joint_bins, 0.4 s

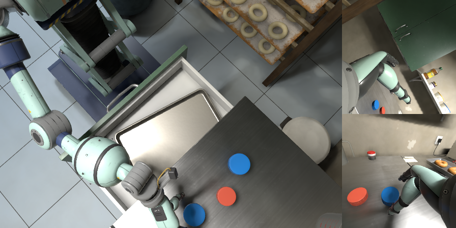R joints 60 19 -33 68 18 -69 66, 795 -209 213, 34 34 -88, 81 -57 10, 92, tips 15 -7 124, 21 97 127, 4 101 125, -12 102 122. L joints 34 33 5 146 27 -76 119, 497 236 523, 68 -72 16, -72 -69 0, 96, tips 15 12 123, 21 -106 124, 4 -106 125, -13 -107 122. Torso joints 349. Camera 696 -169 1105, -16 15 -98, 69 72 0

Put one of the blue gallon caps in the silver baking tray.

130 124 126 115 127 136 124 243 128 128 128 128 128 128 128 128 128 128 128 128 128 128 128 128 128 128 128 255 128 128 128 128 128 128 128 128 128 128 128 128 128
